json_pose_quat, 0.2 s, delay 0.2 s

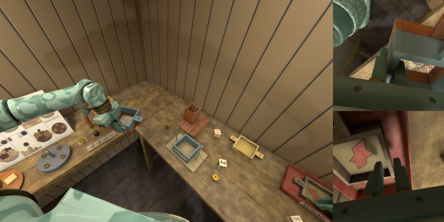R 370 -571 900, 16 26 -95, -86 51 -1, 18. L 382 325 1066, 0 -31 -95, 100 0 0, 8. Base. Camera 104 22 1535, 68 19 -71, 28 -96 0
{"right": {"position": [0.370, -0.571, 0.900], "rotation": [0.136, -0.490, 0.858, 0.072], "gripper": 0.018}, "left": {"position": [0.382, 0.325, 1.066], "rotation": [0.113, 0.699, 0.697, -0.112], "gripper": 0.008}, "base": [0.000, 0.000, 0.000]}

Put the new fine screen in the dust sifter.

{"right": {"position": [0.403, -0.520, 0.955], "rotation": [0.137, -0.493, 0.856, 0.076], "gripper": 0.027}, "left": {"position": [0.382, 0.325, 1.067], "rotation": [0.114, 0.700, 0.697, -0.111], "gripper": 0.000}}
